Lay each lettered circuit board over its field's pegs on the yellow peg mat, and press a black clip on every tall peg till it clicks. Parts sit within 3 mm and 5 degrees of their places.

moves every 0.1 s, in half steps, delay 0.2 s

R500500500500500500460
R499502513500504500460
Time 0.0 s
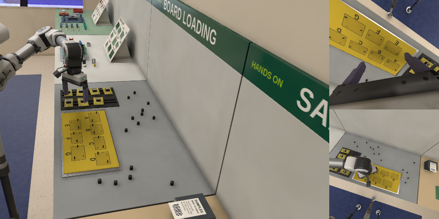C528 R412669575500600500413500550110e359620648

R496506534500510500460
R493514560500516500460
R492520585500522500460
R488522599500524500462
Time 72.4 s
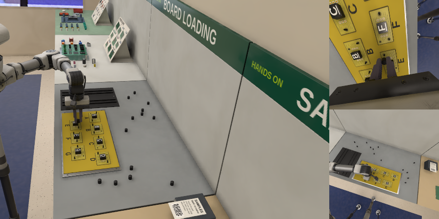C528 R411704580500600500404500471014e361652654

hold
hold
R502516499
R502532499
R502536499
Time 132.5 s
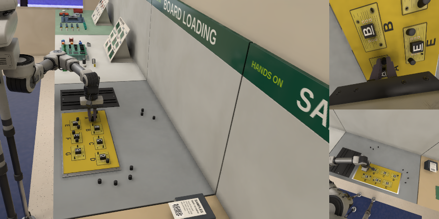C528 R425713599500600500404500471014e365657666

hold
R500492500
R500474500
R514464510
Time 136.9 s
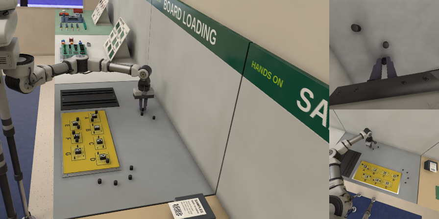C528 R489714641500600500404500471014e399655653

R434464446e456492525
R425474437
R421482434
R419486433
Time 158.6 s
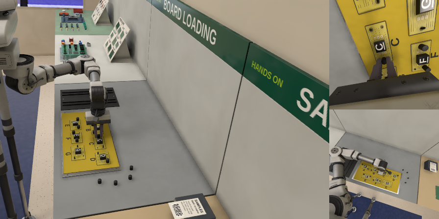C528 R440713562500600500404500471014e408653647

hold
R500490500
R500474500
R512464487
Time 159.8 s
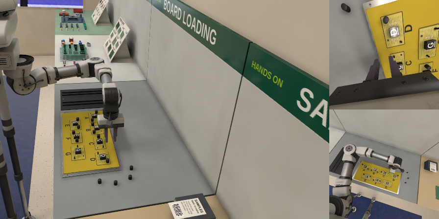C528 R460704540499600500404499471027e426648626

R580510412
R574512418
R563516429
R548518445
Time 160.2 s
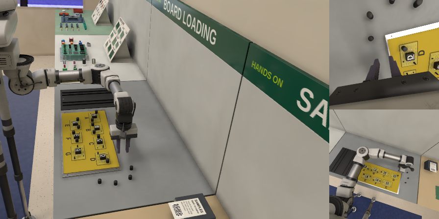C528 R476705522499600501404499471027e436648605

R533520464
R519516482
R508508493
hold
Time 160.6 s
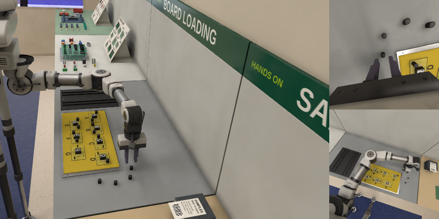C528 R484708512499600501404499471027e439650590

hold
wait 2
R501518502
R501534502
R501540502
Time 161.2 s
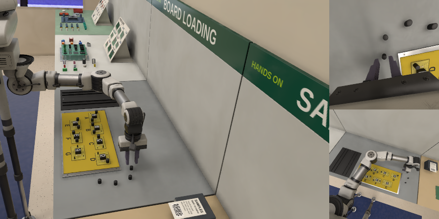C528 R485709512500600500404500471027e440650589

R500530500
R500516500
R500506500
hold
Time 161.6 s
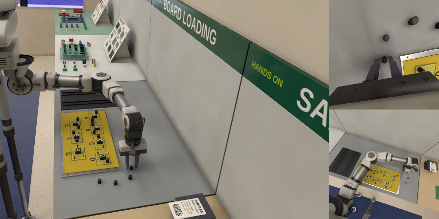C528 R485715512500600500404500471027e440654589

hold
R500500500500500500473
hold
hold
hold
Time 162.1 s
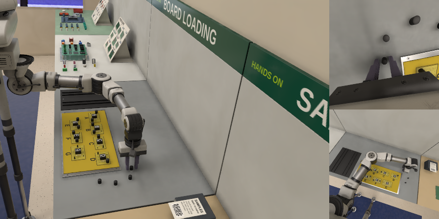C528 R485716512500600500404500471027e440654589

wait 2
R500496500
R500482500
R496464501
R478454510
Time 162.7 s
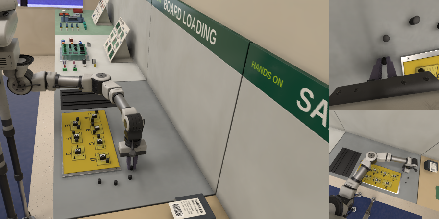C528 R485716512500600500404500471014e440654589

R454452520
R429458531
R414468539
R406478544e480496572
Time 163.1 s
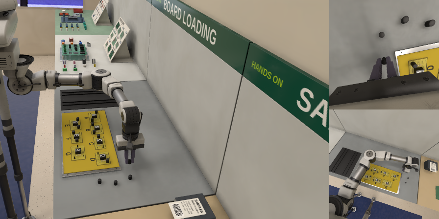C528 R481708514500600500404500471014e439650594

R401484544
R401490544
R401494544
R401496544
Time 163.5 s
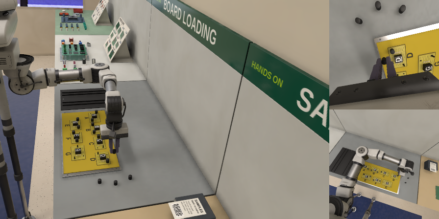C528 R462702522500600500404500471014e435647608

R399498545
R399502545
R403506543
R414510539
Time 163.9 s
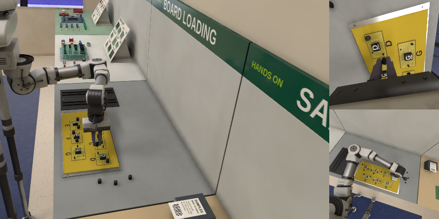C528 R442701531500600500404500471014e429646620

R427512532
R449514524
R467512515
R483508506
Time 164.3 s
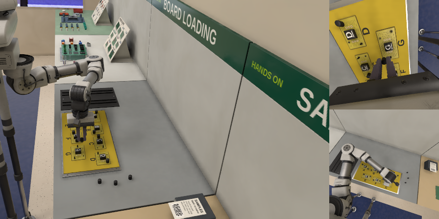C528 R424703539500600500404500471014e424647629

R494504502
hold
hold
hold
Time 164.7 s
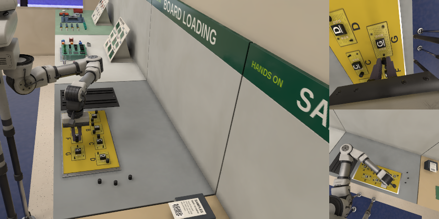C528 R420704541500600500404500471014e422647631

R502516499
R502532499
R501536497e503526497
R500530500
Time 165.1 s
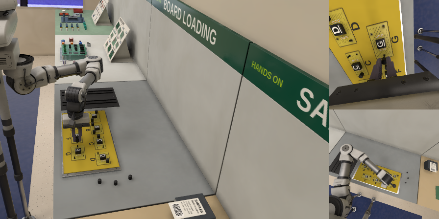C528 R420706541499600500404499471014e423648631

R500528500
R500526500
R500518500
hold
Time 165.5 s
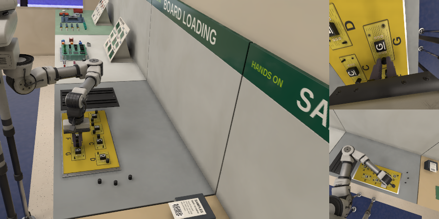C528 R420713541499600500404499471014e423652631

R502504499
R500496500
R500494500
hold
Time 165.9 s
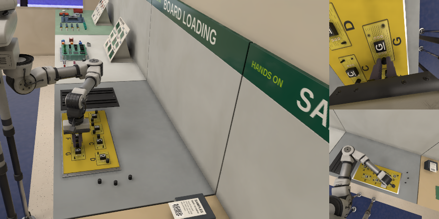C528 R420713541499600500404499471014e423652631

hold
R502494499500502500514
hold
hold
hold
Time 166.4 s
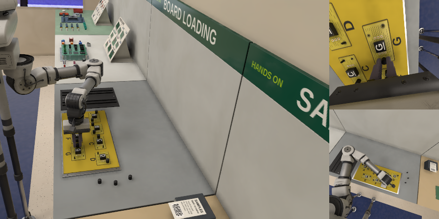C528 R420713541499600500404499472014e423652631

hold
hold
R498490501
R498474501
R511464489
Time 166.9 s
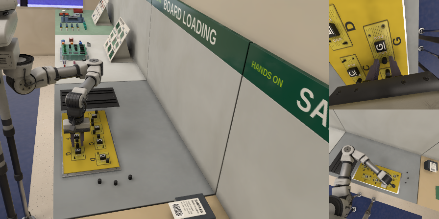C528 R420712540499600500404499472028e423652631

R532468466
R553478443
R567486428
R573490423
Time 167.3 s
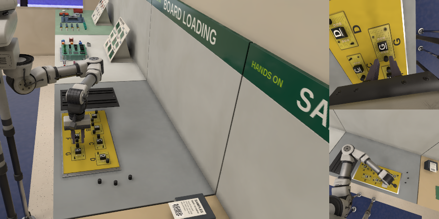C528 R423706538500600500404500472028e425649628

R575494420499500498500
R575496420e533504419
R575498420
R575502420
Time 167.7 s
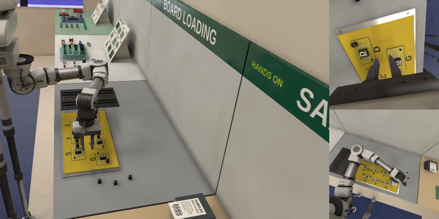C528 R437704523499600500404499472028e433647613

R576504420
R576506420
R577508421
R571512428
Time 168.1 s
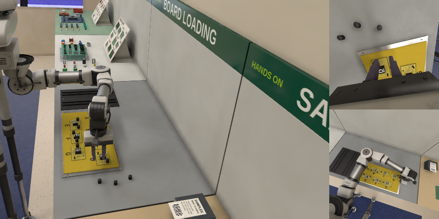C528 R452704507499600500404499472028e438647595

R561516436
R546518452
R531518469
R517514483
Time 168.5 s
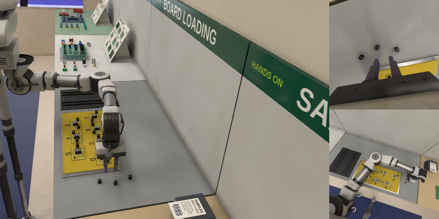C528 R467706492499600500404499472028e440648578

hold
R504502499
hold
hold
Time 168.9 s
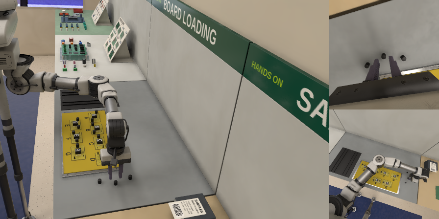C528 R471709487500600500404500472028e440650572

hold
R500518500
R502536499
R502540499
R502530499
